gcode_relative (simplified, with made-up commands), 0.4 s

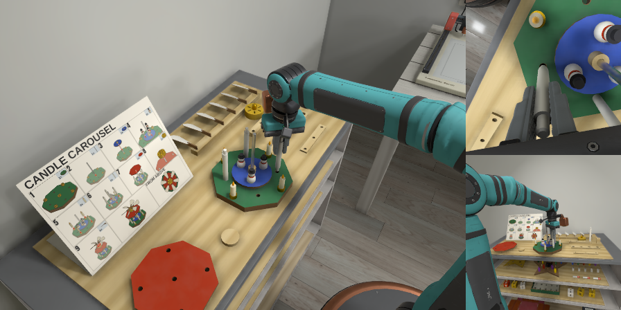R 559 -206 127, 0 0 -100, 77 64 0, 14. Base. Camera 322 521 834, 34 -63 -70, -88 -48 0

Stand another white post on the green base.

G91 G1 X-0.7 Y0.0 Z-2.3 A0.1 B0.1 C0.5 S0.5
